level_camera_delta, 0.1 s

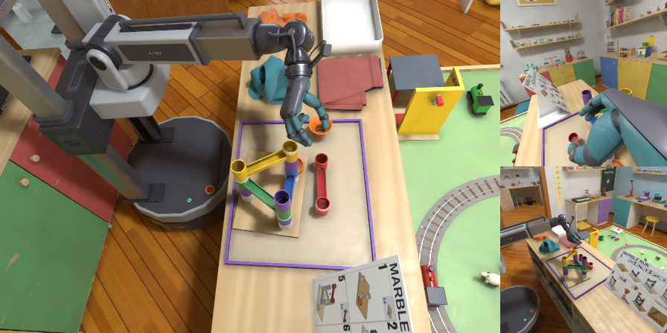R 67 660 451, 50 67 -54, -73 -1 -68, 50, tips 15 15 122, 24 80 123, 6 80 123, -8 31 78, -18 32 70. Base. Camera 1662, -12 87 49, 99 14 0

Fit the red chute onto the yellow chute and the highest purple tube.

R517530535501505500500t500500500i500500500m500501500r500500499l500500500
